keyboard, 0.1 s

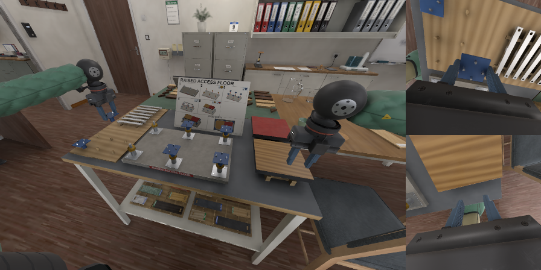R 309 331 297, 0 100 0, 97 0 -24, 42. L -474 331 614, -1 100 -1, 23 1 97, 55. Base. Camera 453, 0 60 80, 100 0 0

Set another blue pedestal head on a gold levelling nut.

L> d23 w3 x10
